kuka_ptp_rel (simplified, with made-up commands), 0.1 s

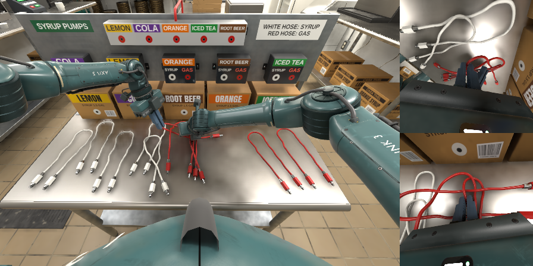R joints 83 7 -115 72 -128 40 -104, 599 47 25, 56 27 -78, 31 -94 -10, 5. L joints 95 25 -115 59 -54 72 -95, 564 150 96, -15 -29 -95, 87 -50 1, 5. Torso joints 350. Base. Head 0 46. Camera 110 0 519, 70 0 -72, 0 -100 0

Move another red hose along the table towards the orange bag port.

R: PTP_REL {A1 0.08, A2 0.40, A3 0.10, A4 0.71, A5 -0.78, A6 0.70, A7 1.30}
R: GRIP(6.4)
L: PTP_REL {A1 1.47, A2 0.77, A3 -0.03, A4 1.37, A5 -0.43, A6 0.72, A7 0.86}
L: GRIP(6.4)
